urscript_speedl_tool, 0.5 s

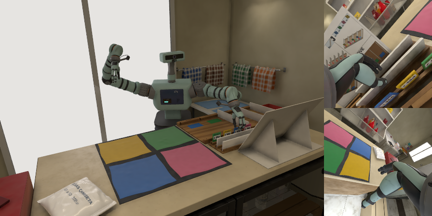R -302 241 1388, 0 100 0, -8 0 -100, 81, tips 13 -10 103, 18 89 104, 3 90 105. L 405 503 1147, -1 100 1, -40 -1 92, 23, tips 12 -21 105, 18 -57 105, 3 -57 105. Base. Camera 589, -2 31 95, 100 5 0

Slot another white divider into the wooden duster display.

speedl(in_tool([0.000, 0.000, 0.000, 0.00, 0.00, 0.00]), a=5) # right
rq_move(0) # right
set_thumb([0.000, 0.000, 0.000]) # right
set_index([0.000, 0.000, 0.000]) # right
set_middle([0.000, 0.000, 0.000]) # right
speedl(in_tool([-0.002, -0.014, 0.005, 0.01, 0.00, -0.06]), a=5) # left
rq_move(180) # left
set_thumb([0.000, 0.000, 0.000]) # left
set_index([0.000, 0.000, 0.000]) # left
set_middle([0.000, 0.000, 0.000]) # left
set_base([0.000, 0.000, 0.000])
